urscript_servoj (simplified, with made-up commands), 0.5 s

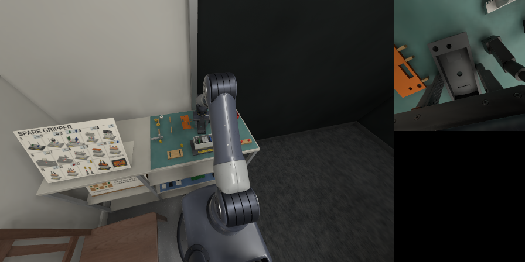R joints 4 59 70 1 51 5, 600 -24 22, 0 0 -100, -17 -99 0, 64. Torso joints 514. Base. Head -13 52. Camera 15 151 732, 60 -15 -79, -23 -97 1
servoj([0.0643, 1.0359, 1.2187, 0.0123, 0.8859, 0.0955])
rq_move(107)
set_torso([0.514])
set_base([0.000, 0.000, 0.0000])
set_head([-0.2297, 0.9060])

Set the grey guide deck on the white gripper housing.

servoj([0.0630, 1.0041, 1.2201, 0.0084, 0.9166, 0.0742])
rq_move(144)
set_base([0.000, 0.000, -0.0003])
